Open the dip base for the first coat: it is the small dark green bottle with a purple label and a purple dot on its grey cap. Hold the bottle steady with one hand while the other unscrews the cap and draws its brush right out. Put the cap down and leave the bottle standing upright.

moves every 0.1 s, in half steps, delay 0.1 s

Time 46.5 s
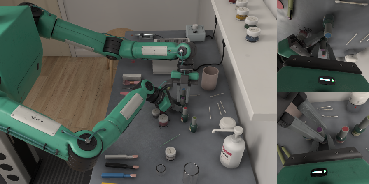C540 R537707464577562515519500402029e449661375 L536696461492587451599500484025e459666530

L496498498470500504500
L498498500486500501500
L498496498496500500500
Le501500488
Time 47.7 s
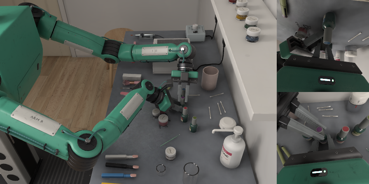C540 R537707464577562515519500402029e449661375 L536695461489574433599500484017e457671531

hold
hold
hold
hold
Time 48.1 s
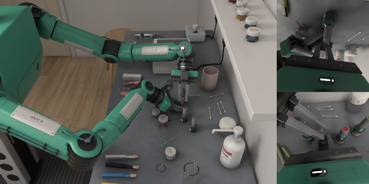C540 R537707464577562515519500402029e449661375 L536695461489574433599500484017e457671531

hold
hold
L498486500
L498474500
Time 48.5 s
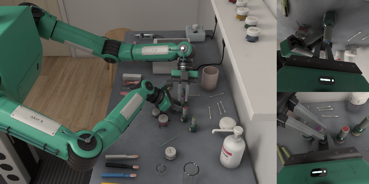C540 R537707464577562515519500402029e449661375 L536695461489574433599500484017e457671531

L498458500
L498448500
L498444500
L498448502502502498500
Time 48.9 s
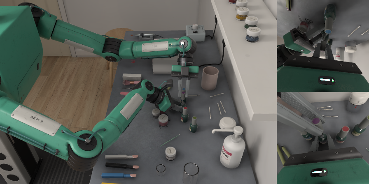C540 R537707464577562515519500402029e449661375 L536687461489574433599500484017e458668532

L498462506509508491500
R498496500500500500513 L499476512518516481500
L498488520522520476500
R496496500 L500490526522520474500
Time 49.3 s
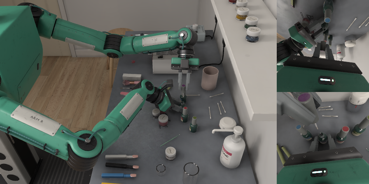C540 R537707464577562515519500402042e449661375 L536679462491579439597494478017e460664533

R488490497 L499492534522520476500
R478482494 L499492540522520476500
R469470489 L498492546522520476500
R463462487 L500496550522520476500e498496528
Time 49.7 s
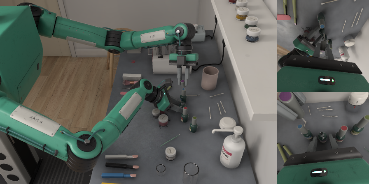C540 R535705463577562515519500402042e449660373 L536678469499588453591481462017e461661538

R459452481 L500498550522520476500
R458446476 L500504550522520476500
R460442473 L500506550522520476500
R464442469 L500508550522520476500
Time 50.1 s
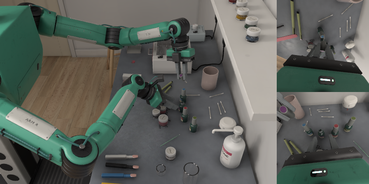C540 R527695460577562515519500402042e447657366 L537678480510594468580473446017e460660546

R471442465 L500512548522520476500
R475440464 L500518546522520476500
R479444466 L500522544522520476500
R483450468 L501526542522520476500
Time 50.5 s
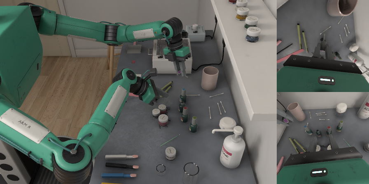C540 R521683453577562515519500402042e446651357 L537681490523595481565470430017e457661556

R486462475e492488479 L499530538522520476500
R492470481 L499534536522520476500
R495484490 L499538532524520474500
L502538528524520474500
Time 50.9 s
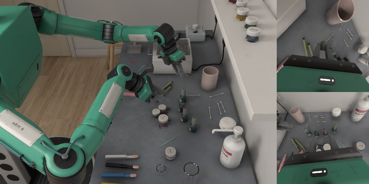C540 R518675447577562515518500402042e444647352 L537688498539592491548472417017e452664565

L500542522522522476500
L500544520522522476500
L499542514522520476500
L499538510522520476500
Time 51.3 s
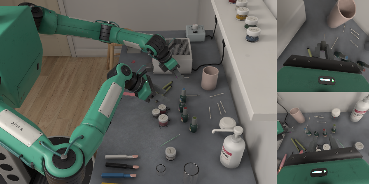C540 R518674447577562515519500402042e444647351 L538697503555584499530480407017e447667572

L498534506522520476500
L498530504522520474500
L500522502522520476500
L500516502520518478500e499484518
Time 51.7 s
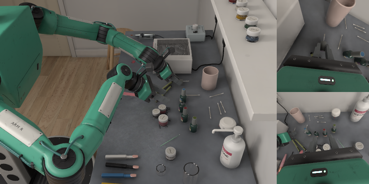C540 R518674447577562515518500402042e444647351 L538705504569572503513491401017e442670576

L500512502513512485500e508464519
L500510502e511472509
Le506488500
hold
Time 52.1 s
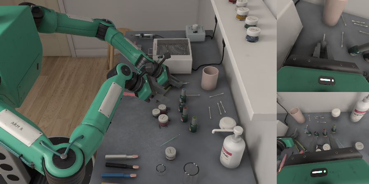C540 R518674447577562515518500402042e444647351 L538708505577563503503500400017e442666580

L498502500500500500500
hold
hold
L498502500500500502512
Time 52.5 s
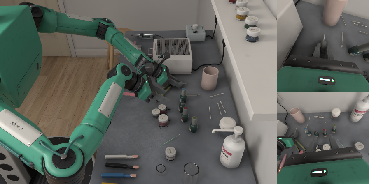C540 R518674447577562515518500402042e443647351 L538708505578563502503500400017e442665580

hold
R498498500
hold
hold
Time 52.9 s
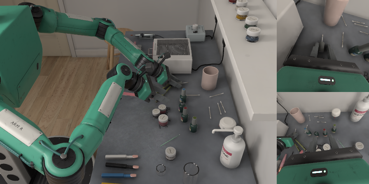C540 R518674447577562515518500402042e444647351 L538708505578563502503500400029e442665580

L490492495
L482476495
L472454498
L464438497
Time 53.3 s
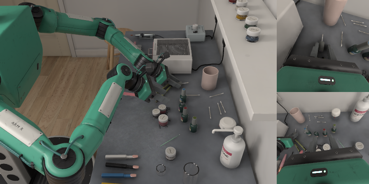C540 R518675447577562515518500402042e443647351 L537706505577563502503500400029e442665581

L458430497
L454428496e501474518
L450428498e500470520
L450428496
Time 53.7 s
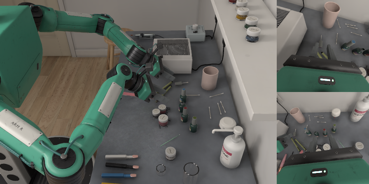C540 R518674447577562515519500402042e444647351 L528693504577563502503500400029e441660585

L458440497
L468454497
L482472499
hold
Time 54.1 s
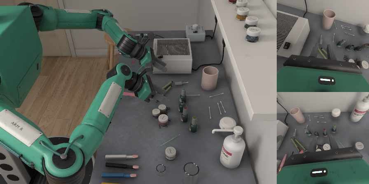C540 R518674447577562515519500402042e444647351 L519680504577563502503500400029e441656588

L498498500
hold
hold
hold
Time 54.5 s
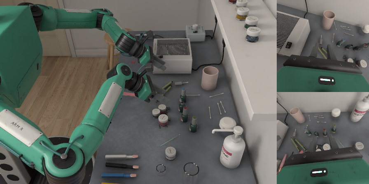C540 R518674447577562515518500402042e444647351 L519679504577564502503500400029e441655588

hold
L498498498
hold
hold
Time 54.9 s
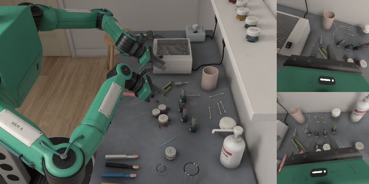C540 R518674447577562515518500402042e444647351 L519679504577564502503500400029e441655588

hold
hold
hold
hold
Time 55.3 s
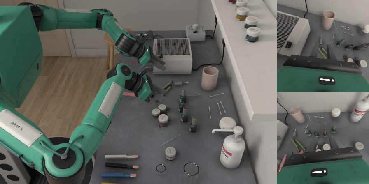C540 R518674447577562515518500402042e444647351 L519679504577564502503500400029e441655588

hold
hold
hold
hold
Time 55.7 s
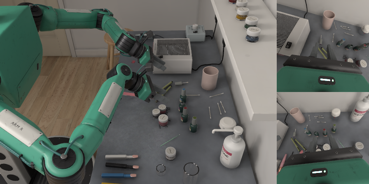C540 R518674447577562515518500402042e444647351 L519679504577563502503500400029e441655588

hold
hold
hold
hold
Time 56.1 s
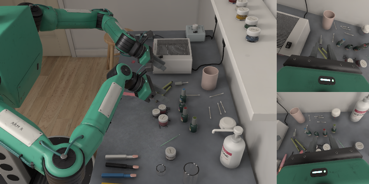C540 R518674447577562515518500402042e444647351 L519679504577563502503500400029e441655588

hold
hold
hold
hold
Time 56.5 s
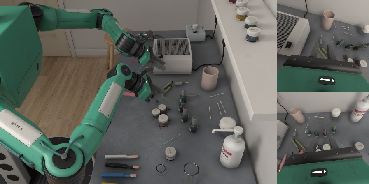C540 R518674447577562515518500402042e444647351 L519679504577564502503500400029e441655588

done
